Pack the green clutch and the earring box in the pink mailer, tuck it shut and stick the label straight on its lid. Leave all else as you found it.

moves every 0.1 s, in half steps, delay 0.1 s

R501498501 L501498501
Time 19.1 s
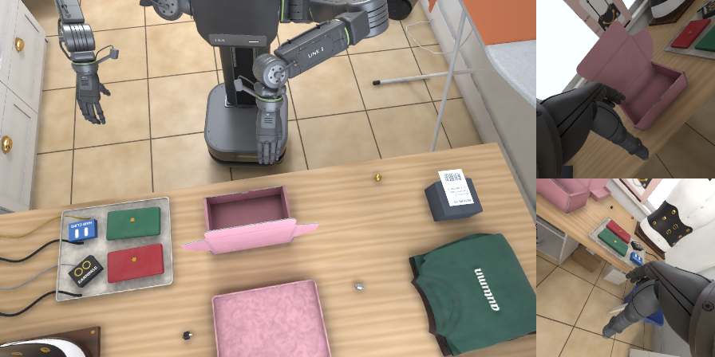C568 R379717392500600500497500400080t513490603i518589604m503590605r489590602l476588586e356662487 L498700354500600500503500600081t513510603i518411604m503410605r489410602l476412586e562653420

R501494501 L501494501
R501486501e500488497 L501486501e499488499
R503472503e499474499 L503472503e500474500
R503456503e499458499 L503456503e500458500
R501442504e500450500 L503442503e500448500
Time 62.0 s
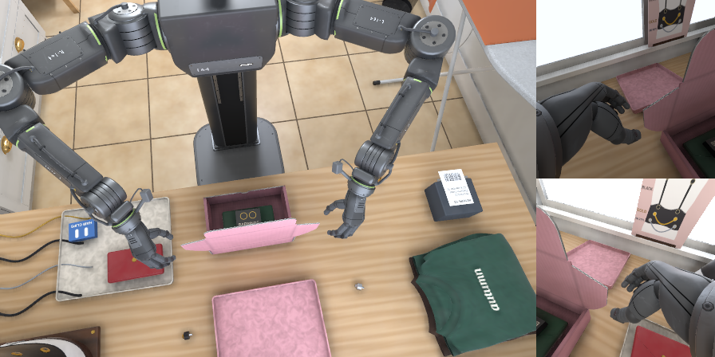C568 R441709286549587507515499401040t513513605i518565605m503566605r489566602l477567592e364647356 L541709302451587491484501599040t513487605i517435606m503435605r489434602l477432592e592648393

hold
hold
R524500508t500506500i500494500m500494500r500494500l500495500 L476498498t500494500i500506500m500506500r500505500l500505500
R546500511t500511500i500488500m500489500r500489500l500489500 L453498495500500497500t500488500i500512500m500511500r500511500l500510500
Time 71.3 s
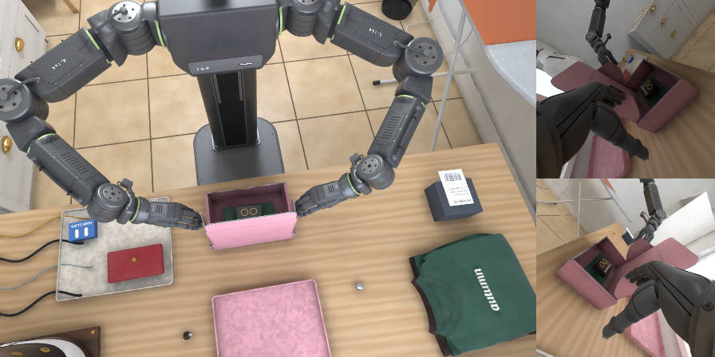C568 R446719305525596486596477513080t512489603i518589604m504588605r489590602l476588586e362661357 L532719316479596479597524512081t513511603i518411604m503412606r490410602l477412586e592663392

R507500499i500501500m499503500 L492500497
R478500491 L521500499506500503500m500497499
R449500485 L551498498
R433500479m499502499 L571498496
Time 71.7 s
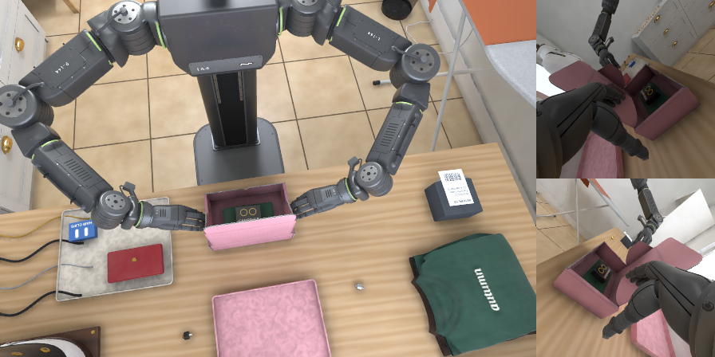C568 R446719305527596493596474512080t512489603i518589604m504590606r489590602l476588586e364662354 L531719316475596486596526513081t513511603i518411604m504411605r490410602l477412586e590664388

R433500476m499501499 L572498491m500498500
R444498476i499500500m500499500 L561500491m500500501
R464498482 L540500492m500501500
Re501496499
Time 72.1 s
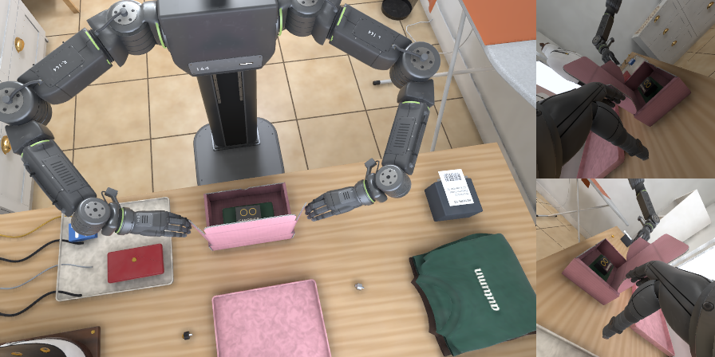C568 R436719301527596493596474512080t512489603i518590604m503591605r489590602l476588586e362663357 L542719314475596487596527513081t512511603i518411604m503409605r490410602l477412586e591665390

R493498498 Lm500501500
Ri501500500
L500498503
hold
R501500501504504499500t500505501i500495501m500494500r500495500l500497502 L499498501501498501500t500496501i500504501m500506500r500506500l500504502
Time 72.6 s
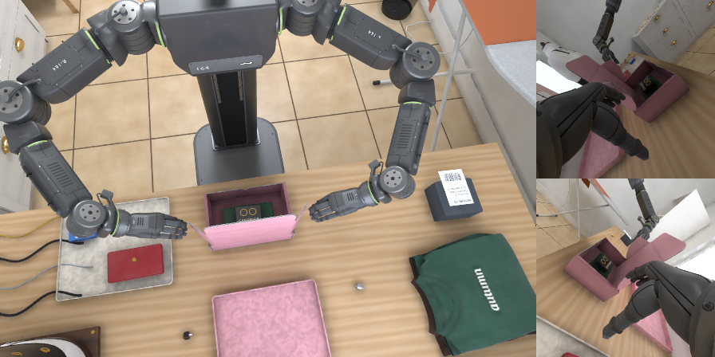C568 R435719300527596493596474512080t512489603i518589604m503590605r489590602l476588586e362663357 L543719314475596487596526513081t512511603i518411604m503410605r490410602l477412586e591665390

R504498499509508497500t500511501i500489501m500488500r500489500l501492504 L497496500507494504500t500490501i500510501m500511500r500512500l500508504
R506496494516514493500m500488500r500489500 L496496496514486512500t500490501i500510501m500512500r500512500l500508504
R507494493523520489500t500511500i500489500m500488500r500489500l500491504 L496494493521478516500t500488500i500511500m500512500r500511500l500504502
R510492490529526486500t500505500i500498500m500499500r500494500 L495494491525474520500t500495501i500502500m500501500r500504500l500504502
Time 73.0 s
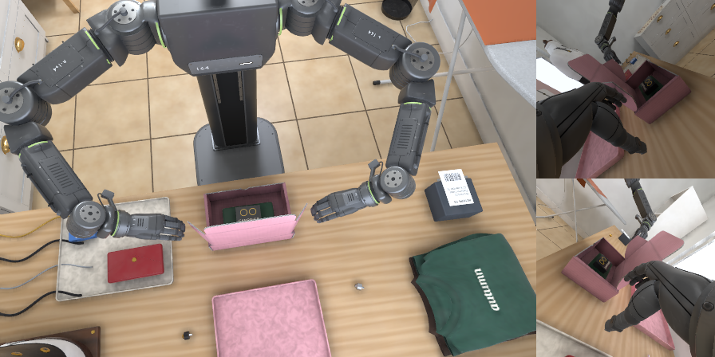C568 R435719300528596496596472507069t513498604i518580605m503580605r490581602l477582589e362663357 L543719314474596489595528517070t513503604i517420605m504420605r490420602l477419589e591665390

R512492489533530485500t501516500i500492500m500496500r500495500l500495502 L493492490528470523500t500484500i500507500m500503499r500504500l500505502
R512492489536530485500t500503500i500499500m500499500l500499500e507522496 L490492490528468523500t500497500i500503500m500503500l500503501e496520499
R512492489536530485500t500512500i500493500m500495500l500498500e507530499 L492492489529468525500t500490500i500505501m500504500l500503501e496528501
R510492490536530485500t499496500i499500500m500498500e506536503 L493492490529468525500t500504500i500501500e497532506
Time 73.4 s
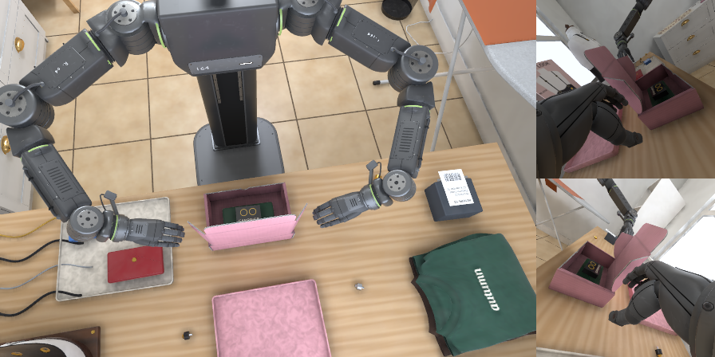C568 R437718298536593508593465487051t513510605i518572605m503575605r490574602l477576592e363665356 L541717312463593498586535536052t513490605i517427605m504425605r490426602l477424591e590667389

R510492490534532484500t500496500i499500500l499502499e504538504 L493492490528468526500e496532504
R510492490534532484500i500502500e504534504 L492492491528468526500e497532508
R510492490536532482500l499504499e504532504 L492492491529468525500e496534510
R510492490537532484500e504532504 L492492491529468525500e496532507
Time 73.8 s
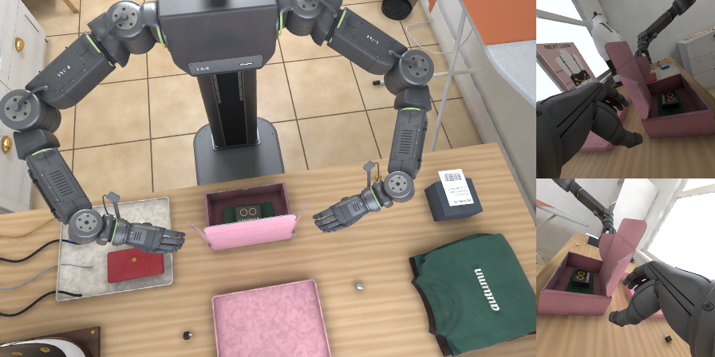C568 R439716296546587519585462464052t513507605i517572605m503573605r490573602l477573592e363670357 L540716310450587505573538557053t512493605i517428606m504427605r490427602l477425592e590672391

R512494489536532485500e504530507 L495494491529468525500e497530508
R512494489536530485500l500501500e504528507 L495494491529468525500e498526510
R510494490534530484500l500499500e504526507 L493494493529468525500e500520511
R510492490534530484500e501520507 L492494491529468525500e498520513
